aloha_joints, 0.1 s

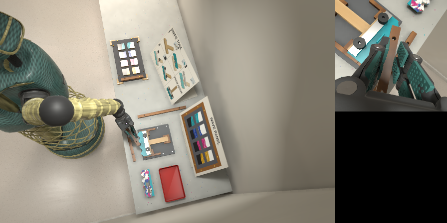R joints 156 22 1 140 -102 -53 -30, 534 -415 116, 24 -58 -78, -92 -39 0, 17. Torso joints 598. Base. Camera 552 -790 1601, 14 30 -94, 97 -24 7
[2.728, 0.392, 0.020, 2.443, -1.789, -0.924, -0.530, 0.15, 0.598, 0.000, 0.000, 0.000]

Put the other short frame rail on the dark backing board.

[2.695, 0.341, 0.132, 2.465, -1.782, -0.929, -0.493, 0.08, 0.598, 0.000, 0.000, 0.000]
